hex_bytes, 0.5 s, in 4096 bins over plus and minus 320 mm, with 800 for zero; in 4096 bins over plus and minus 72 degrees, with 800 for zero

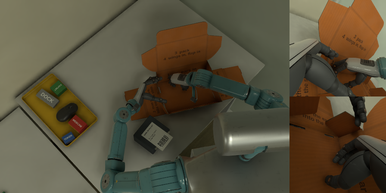R 149 1403 670, 9 99 12, -88 2 48, 36, tips 16 20 124, 21 67 124, 4 74 125. L 65 1320 615, 97 18 17, 18 -4 -98, 96, tips 15 12 123, 21 -102 126, 5 -107 125. Base. Camera 2180, -1 92 40, 100 1 0

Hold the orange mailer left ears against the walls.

80080080080080080098A8008008008008008008008008007CC8698317FB7FC80C0138008008008008008007F8804803800800800
